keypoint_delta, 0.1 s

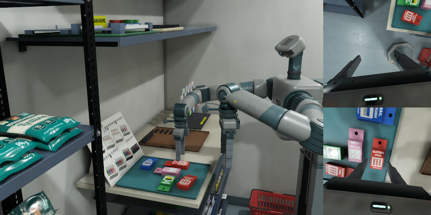R 92 713 1611, 0 100 0, 33 0 94, 72. L 245 520 1151, 0 100 0, 6 0 100, 128. Base. Camera 788, 0 26 96, 100 2 0

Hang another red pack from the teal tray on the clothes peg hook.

R500516500 L500500500 B500500500
